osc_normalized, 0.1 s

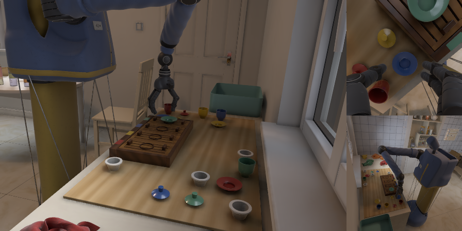R 478 26 69, 0 0 -100, -81 -58 0, 89, tips 0 -56 177, 15 55 178, -15 55 178. Base. Camera 761 -1348 475, -16 94 -30, 98 18 4

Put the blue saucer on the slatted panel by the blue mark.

[0.000, 0.000, -0.052, 0.000, 0.000, 0.000, -0.17, 0.000, 0.000, 0.000, 0.000, 0.000, 0.000, 0.000, 0.000, 0.000, 0.000, 0.000, 0.000]
